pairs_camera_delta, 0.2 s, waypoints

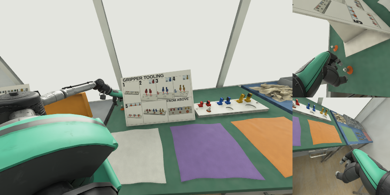R 473 232 70, 13 84 53, 74 -43 51, 15, tips 15 26 124, 15 69 125, 6 43 74, -10 41 66, -21 39 60. L -193 49 741, -1 74 67, -94 23 -26, 23, tips 15 -20 125, 15 -73 126, 7 -43 74, -10 -40 66, -21 -39 60. Base. Head 49 26. Camera 1281, -12 -84 -53

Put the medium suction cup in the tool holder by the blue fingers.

R: position x=+0 y=+0 z=+0 grip=-1 thumb thumb_x=+0 thumb_y=-1 thumb_z=+0 index index_x=+0 index_y=+0 index_z=+0 middle middle_x=+0 middle_y=+0 middle_z=+0 ring ring_x=+0 ring_y=+0 ring_z=-1 little little_x=+1 little_y=+0 little_z=+0 | L: position x=+3 y=+11 z=+8 rotation rx=+0.1 ry=+0.3 rz=+0.2 grip=+1 thumb thumb_x=+0 thumb_y=+0 thumb_z=+0 middle middle_x=-1 middle_y=-1 middle_z=-1 ring ring_x=+0 ring_y=+0 ring_z=-1 little little_x=+0 little_y=+0 little_z=+0 | base forward=+0 left=+0 turn_left=+0.0
